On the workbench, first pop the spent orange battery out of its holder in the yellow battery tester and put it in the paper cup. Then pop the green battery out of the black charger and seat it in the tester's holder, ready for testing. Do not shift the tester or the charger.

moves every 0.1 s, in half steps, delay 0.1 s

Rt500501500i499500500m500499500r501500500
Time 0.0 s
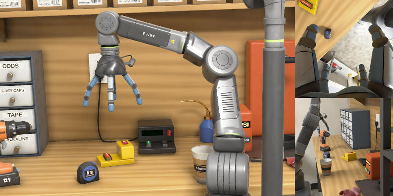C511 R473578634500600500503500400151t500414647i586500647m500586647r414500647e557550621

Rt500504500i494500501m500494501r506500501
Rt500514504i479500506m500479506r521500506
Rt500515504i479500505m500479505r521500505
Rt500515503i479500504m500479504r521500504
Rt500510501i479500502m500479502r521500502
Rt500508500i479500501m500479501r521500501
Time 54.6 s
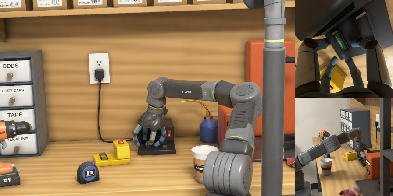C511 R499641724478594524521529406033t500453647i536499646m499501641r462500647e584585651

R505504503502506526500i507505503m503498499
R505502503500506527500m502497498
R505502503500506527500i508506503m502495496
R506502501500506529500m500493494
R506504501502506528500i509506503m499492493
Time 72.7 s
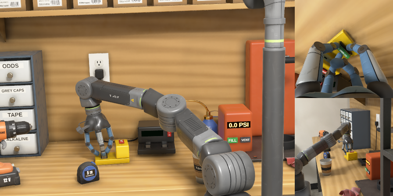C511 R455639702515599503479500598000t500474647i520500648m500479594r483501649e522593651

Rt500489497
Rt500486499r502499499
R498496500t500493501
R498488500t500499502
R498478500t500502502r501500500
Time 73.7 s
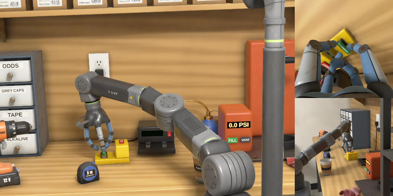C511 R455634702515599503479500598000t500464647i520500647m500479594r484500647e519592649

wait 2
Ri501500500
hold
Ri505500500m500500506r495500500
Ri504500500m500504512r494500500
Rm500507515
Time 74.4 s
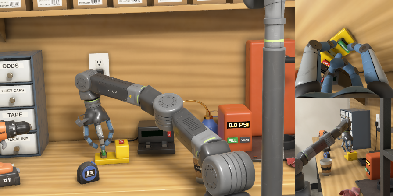C511 R455632702515599503479500598000t500464647i523500647m500479597r481500646e519591649

Rm500508515
Rm500509514
Rm500510514
Rm500511513
Rm500512513
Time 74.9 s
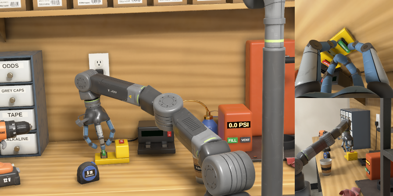C511 R455632702515599503479500598012t500464647i525500647m500491619r477500646e519591649

Rm500513512
Rm500514511
Rm500515510
Rm500516509
Rm500517508
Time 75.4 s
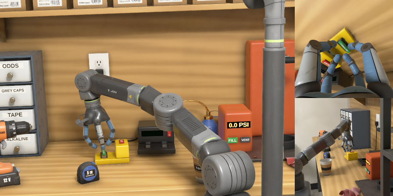C511 R455632702515599503479500598029t500464647i525500647m500509635r477500646e519591649

Rm500518507
Rm500516506
Rm500511504
R502502498502502500500m500506502
R502502491503506497500
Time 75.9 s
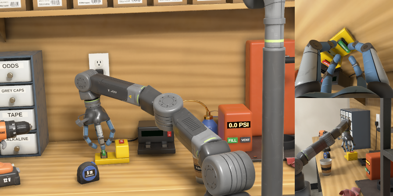C511 R455632702515599503479500598053t500464647i525500647m500533646r477500646e519591649

R505506487507510496500
R506510480509514496500
R505512478510514498500
R505512478510514498500
R504510483
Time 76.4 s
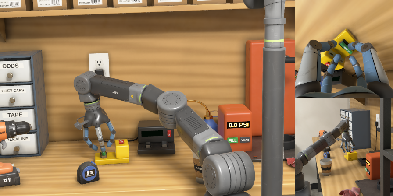C511 R456634699517598507486495599055t500464647i525500647m500535646r477500647e524589650

R504506491504506499500
hold
hold
hold
R500504500
R498510500
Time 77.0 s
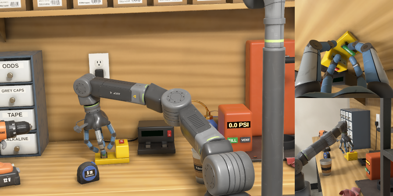C511 R456635697518598509489493599055t500464647i525500647m500535646r477500646e525588651

R498514500500502500500
R498516500
R500514500
R500514500
R502514500m500501501
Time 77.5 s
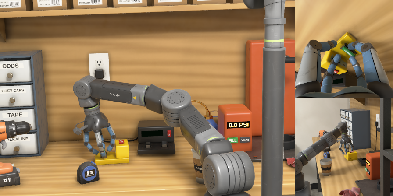C511 R456637697518598509490493599055t500464647i525500647m500534646r477500646e526589651

R502516500m500502502
R502518500m500504502
R502518502m500505503
R502518502m500506503
R502518502m500506503
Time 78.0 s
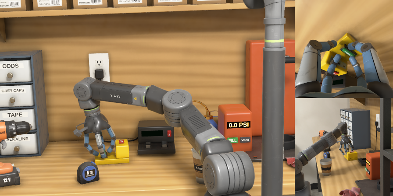C511 R456638697518598509490492599055t500464647i525500647m500535646r477500646e526589652

Rm500506502
R502514502498500498500
Rm501506502
Rm502506502
Rm502507501
Rm503507501
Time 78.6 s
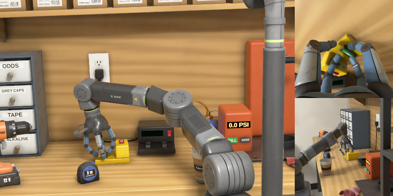C511 R456639698518598510490492599055t500464647i525500647m500535647r477500646e527589652

hold
Rm504507503
Rm504505503r499500500
R502502500m504503503r498500501
R502494500m504502503
R502484500r497500501
R502472500m502502502
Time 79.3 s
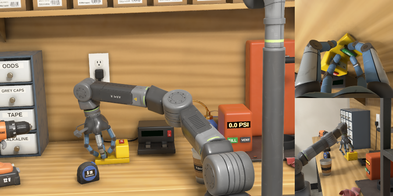C511 R456638698518598509490492599057t500464647i525500647m503537648r476500647e526589652

R500456500m498500500
R500442500m497498499r499500500
R498436500m497498498r501500500
R500438500
R500456500
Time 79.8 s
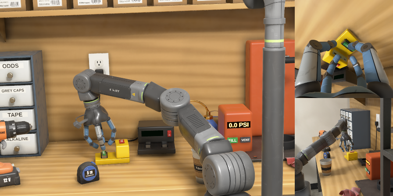C511 R457630698518598509490493599055t500464647i525500647m501535647r475500647e524587650

hold
R500490500
hold
Rr501500500
hold
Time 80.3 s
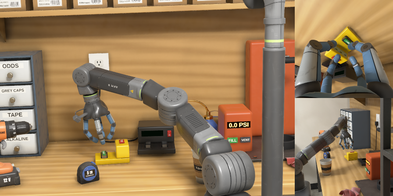C511 R456625698518598509490493599055t500464647i525500647m500535647r476500647e522586648

R502500502t500501500i509500500m500499500r490500500
R511494504t500496500i515500500m500504500r484500500e510488500
R522490507t500490500i519500500m500510500r480500500
R531486509t500485500i519500500m500515500r480500500
R535488511498500502500t500483500i519500500m500518500r481500500
R536490512497500507500t500482500i519500500m500519500r481500500
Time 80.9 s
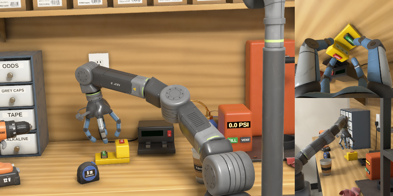C511 R460624699519598509490493599077t500453647i546500647m500546647r454500647e524584648

R534492515496500509500t500487500i514500500m500514500r486500500
R532496515494500512500r491500499
R532498515493498514500
R533500517493498514500
R533498517493498514500
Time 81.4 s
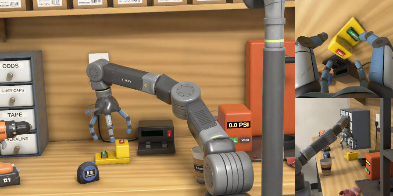C511 R466623701512599506490495599109t500437647i562500647m500562647r437500647e533583651

R532500515493498514500
R532498515495500513500
R532498513494500512500
R528498514494500512500
R519500510
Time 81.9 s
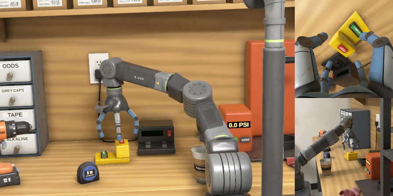C511 R472622704503600502489498599109t500437647i562500647m500562647r437500647e543582654

R512500506
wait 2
R500500500
hold
R500504500
R500522500
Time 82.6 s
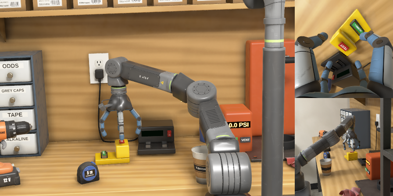C511 R474622705500600500489500599109t500437647i562500647m500562647r437500647e547583654

R500542500e513508505
R500560500e518512508
R500566502498500500500
R502560500
R502548500498498500500
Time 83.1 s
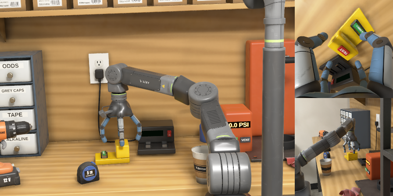C511 R474630705500600500489500599109t500437647i562500647m500562647r437500647e549584656

R502528500
hold
R500506500
hold
hold
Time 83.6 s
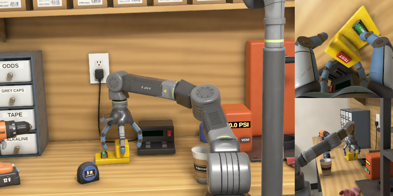C511 R474636705500600500489500599109t500437647i562500647m500562647r437500647e550587657

hold
Rt500505500i498500500m500498500r503500500
Rt500510500i493500500m500493500r508500500
Rt500513500i489500500m500489500r512500500
Rt500509500i489500500m500489500r512500500
Ri490500500m500490500r505500500
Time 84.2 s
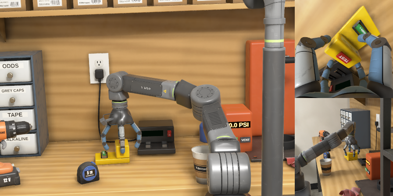C511 R474636705500600500488501599091t500448647i555500647m500555647r446500647e550587657

Rt500499500i495500500m500500499r505500500
Rt500503499i496500499m500496499r504500499
Rt500511498i488500498m500487498r514500498
Rt500517496i480500495m500476495r521500495
Rt500518496i479500495m500474495r521500495
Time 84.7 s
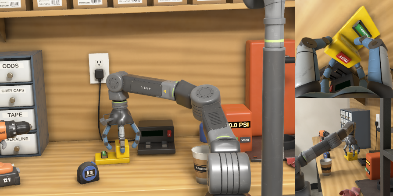C511 R474636705500600499488501599085t500451646i539500645m500552646r461500645e550587657

Rt500519497m500474495
Rt500514498i500500501m500480497r501500501
Rt500511499i505500502m499484498r496500502
Rt500509499i508500502m499487499r494500502
Rt500507499i508500502m499489499r493500502
Rt500506499i507500501m500491499r493500501
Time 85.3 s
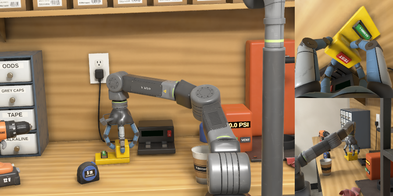C511 R474636705500600499488501599086t500451647i536500645m500552647r464500645e550587657

Rt500505500i506500501m500492500r494500501
Rm501493500
Rt500504500i503500501r497500501
Rt500505499i501500500m500491499r499500500
Rt500506499i498500500m500490499r502500500
